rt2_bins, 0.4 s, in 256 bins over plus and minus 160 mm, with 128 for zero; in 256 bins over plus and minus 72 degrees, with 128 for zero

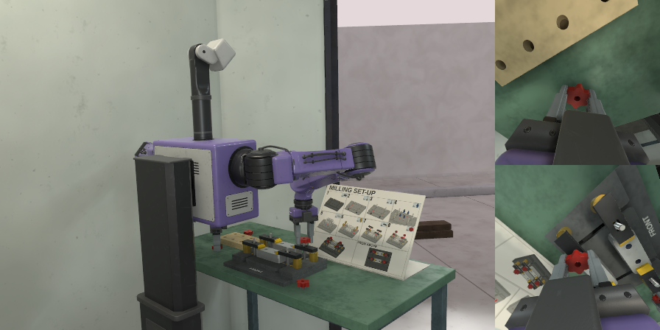R 409 -103 103, 0 0 -100, -87 49 0, 38. L 314 291 18, 0 0 -100, -62 -78 0, 38. Base. Camera -858 -1189 613, 67 73 -13, 73 -68 -4

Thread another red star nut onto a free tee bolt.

0 128 128 128 128 128 128 254 135 112 152 128 128 144 179 128 128 128
